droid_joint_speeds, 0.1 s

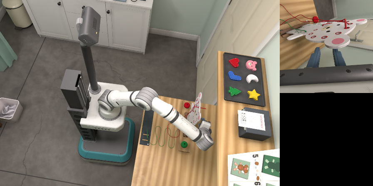R joints 26 34 77 47 87 157, 645 -103 334, 15 75 -65, 17 63 76, 30. Torso joints 474. Base. Camera 239 -630 1615, 1 47 -89, 99 11 7

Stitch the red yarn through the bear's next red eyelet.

[-0.38, 0.10, -0.53, -0.43, 0.39, 0.35, 0.72, 0.000, 0.000, 0.000, 0.00]
